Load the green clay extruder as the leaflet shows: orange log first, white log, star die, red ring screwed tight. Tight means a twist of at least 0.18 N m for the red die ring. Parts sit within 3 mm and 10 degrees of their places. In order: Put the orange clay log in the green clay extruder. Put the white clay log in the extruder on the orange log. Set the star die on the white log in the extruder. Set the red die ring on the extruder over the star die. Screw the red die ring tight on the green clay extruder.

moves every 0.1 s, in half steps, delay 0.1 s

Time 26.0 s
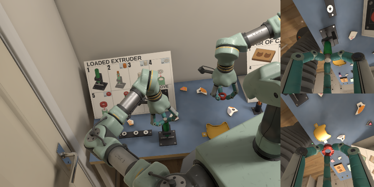C547 R553716441500600499583500557028t500480646i520512646m479511646e620635442 L493730425520598494481510598019t500519632i515492632m486492632e442683372

L494476500t500510501i509494500m490494500
L484460504
L451466519503496503500
L415492535500490506500t500501500
L392532545500482511500
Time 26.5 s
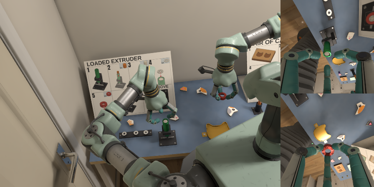C547 R553716441500600500583501557028t500480647i520511646m480512646e620635442 L487726428519598494480509597040t500529633i524486632m476486632e439679372

L390568546502474516500
L408602536503470520500
Ri488495495m510493495 L434626525504466521500
L463632512504468521500e528554500
L484626504506470520500e531550503
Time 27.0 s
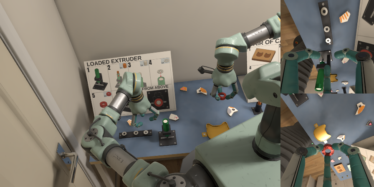C547 R553716441500600499583500557028t500480647i520512646m480511646e620635442 L469746436508600498459505591040t500529633i524486632m476486632e441685370

L497600500504478516500e528536505
L501574499504484510500e524530504
L503540497503492506500e516518504
hold
hold
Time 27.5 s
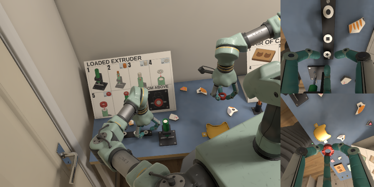C547 R553716441500600499582500557028t500480647i520512646m480511646e620634442 L468761436500600500449500586040t500529633i524486632m476486632e444690370

hold
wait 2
Ri489493495m511495495 L500498497
hold
hold
L500506497t500494500i496502501m504502501
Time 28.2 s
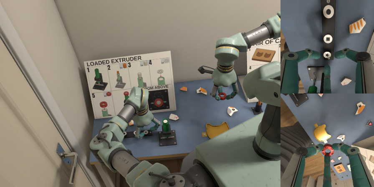C547 R553716441500600499583500557028t500480647i520511646m480512646e620634442 L468762436500600500449500586040t500529633i524486632m476486632e444691370

L497514497
L497520497t500494500i496502500m504502500
L497520497i495503500m505503500
L500512497t500498500i495503500m505503500
Lt500498500
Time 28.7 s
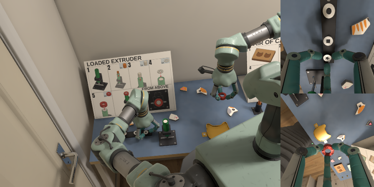C547 R553716441500600499583500557028t500480647i520511646m480512646e620634442 L468765436500600500449500586026t500522633i518489633m482489633e446693370

Lt500497500i495503500m505503500
L500498497t500496500i495503500m505503500
Lt500496500i495503500m505503500
Lt500496500i495503500m505503500
Lt500500499i498501498m502501498
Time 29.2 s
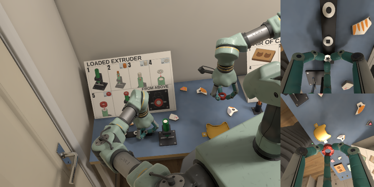C547 R553716441500600500582500557028t500480647i520511646m480512646e620634442 L468765436500600500449500586016t500517633i513492634m487492634e446693370

Lt500498498i495503496m504503496
R499498499 Lt500497497i494503495m505503495
hold
Ri489495495m510493495 Lm506503496
Lt500495498i493504496m507504496
L500488497t500495497i492504495m508504495
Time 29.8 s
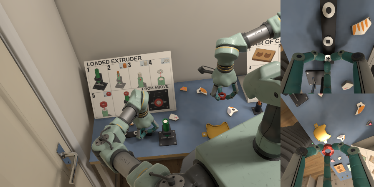C547 R553716441500600499583500557028t500480647i520512646m480511646e620635442 L468766436500600500449500586016t500518632i513493633m487493633e446693370

L500466497
L501434499500498500500
L504398496
L514374491500496500500
L530360484500494500500
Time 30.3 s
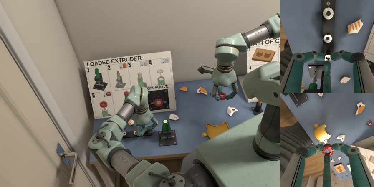C547 R553716441500600499582500557028t500480647i520512646m480511646e620634442 L468755436500600501448499585016t500518633i513493633m487492633e441685371

L554364474499492499500
L575376464497490500500
L592396458497490500500
Ri490494496m511495496 L599418457497490500500
L589442461499492499500
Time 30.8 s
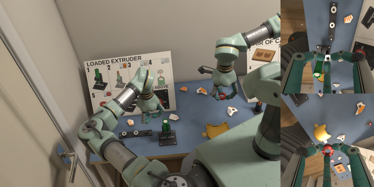C547 R553716441500600499583500556028t500480647i520512646m480511646e620634442 L481729431500600500443500582016t500518632i513493633m487492633e440672374

L569462467499494499500
L545476477
L522488486500498500500
hold
hold
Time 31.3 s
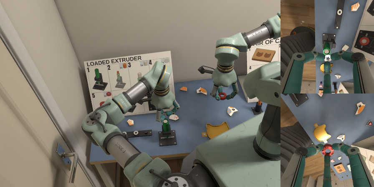C547 R553716441500600499583501557028t500480647i520512646m480512646e620635442 L493723426500600500440500580016t500518632i513493633m487492633e443671377

L500498497
hold
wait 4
L500512497500498500500
L499526496500496500500e503528494
L500540494500492500500
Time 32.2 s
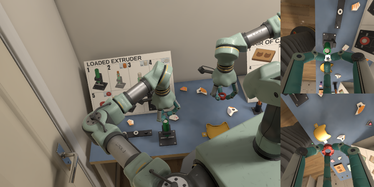C547 R553716441500600499582500557028t500480647i520512646m480512646e620635442 L493724426500600500440500580016t500518632i513493633m487492633e443672377

L500540494500490500500
L499532496e503516497
L499522496e500500500
hold
Li492505494m507505495
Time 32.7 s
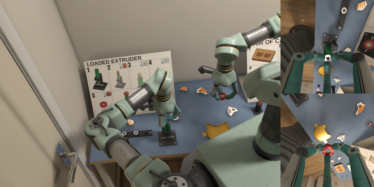C547 R553716441500600499582500557028t500480647i520512646m480512646e620635442 L493731425500600499436500577016t500518632i513493633m487492633e443676376

L500498497
hold
hold
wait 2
L500498497500496500500t500497499i496502498m504502498
L500498497500494500500t500499500i499500500m501500500
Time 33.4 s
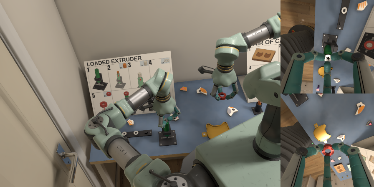C547 R553716441500600499583501557028t500480647i520512646m480512646e620635442 L493731425500600500436500577016t500518633i513493633m487493633e443676376

L500498497500496500500t500502500i501499500m499499500
L500498497501502499500t500503500i503498500m497499500
Lt500505500i504498500m496498500
R496498496 L499494496t500510500i510494500m490494500
R480496492500494500500 L497478497t500514503i516491504m484491504
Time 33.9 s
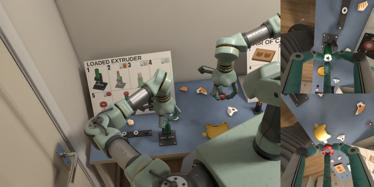C547 R553716441500600499583501557028t500480647i520512646m480512646e620635442 L493731425500600500435500576023t500522633i516491633m484491633e443676376

R460494486500484500500 L489458497t500517510i518489512m482489512
R429492478500466500500 L456448502t500520513i517490511m484490511
R402492471501450501500 L418448504t500514510i513492509m487492509
R379490466501434501500 L381460507
R368490463501424501500 L361470507
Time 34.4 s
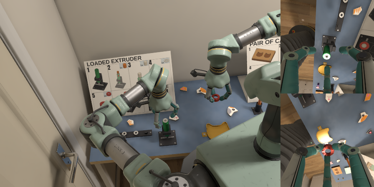C547 R542716438500600500570501572028t500480647i520512646m480512646e605633444 L486724426500600500435500576076t500547646i539477646m461477645e437669373

R364488462500420500500 L354476508
R364490462500418500500m510493495 L354478508
R365490463500416500500 L356478510
R370490464500416503500 L359480510
R381488467500422503500 L369482508
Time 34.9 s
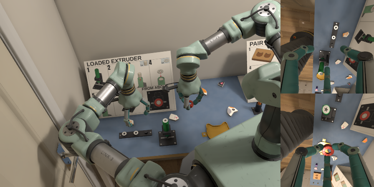C547 R516714431501600499525500597028t500480647i520512646m480511646e581632443 L458720428501600500435501576079t500548647i541476647m459476647e428663364

R395490470500432503500 L384482507
R421492475501448501500 L412486504
R445494482501464501500 L438488503
R470494490501480501500 L467492502
R490496496
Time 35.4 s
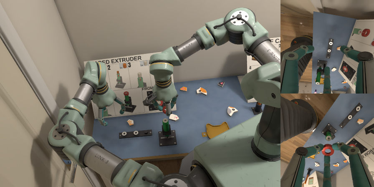C547 R494713425500600500477500597028t500480647i520512646m480511646e560631436 L434717430501600500435501576079t500548647i541476647m459476647e424659359

hold
L503496500501500501500
hold
hold
hold
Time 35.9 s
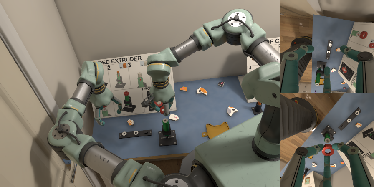C547 R493713425500600500475500597028t500480647i520512646m480511646e560631436 L433717430500600500436500576079t500548647i541476647m459476647e424658359

hold
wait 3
R506498500 L506496497
R507498501 L507496499
hold
Rt500509496m511495495
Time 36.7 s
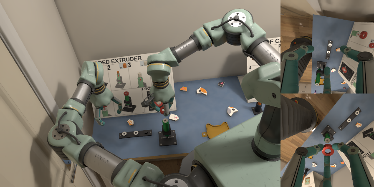C547 R493713426500600500475500597028t500480647i520512646m480511646e560631436 L433716430500600500435500576079t500548647i541476647m459476647e424658359

R504498499
hold
hold
R503520497
R504542496
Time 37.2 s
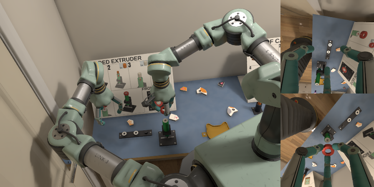C547 R493713426500600500475500597028t500481646i520512646m480512646e560632436 L433716430500600500436500576079t500548647i541476647m459476647e424658359

R503566494
R503570494 L504498499
R501560496
R503540497
R504520499
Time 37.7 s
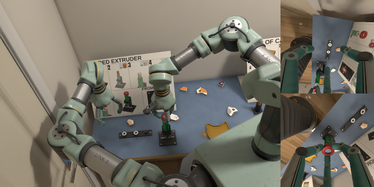C547 R493725425500600500475500597028t500481646i520512646m480512646e558640437 L433717430500600500436500576079t500548647i541476647m459476647e424659359

Ri488494495m510493496
hold
hold
hold
hold
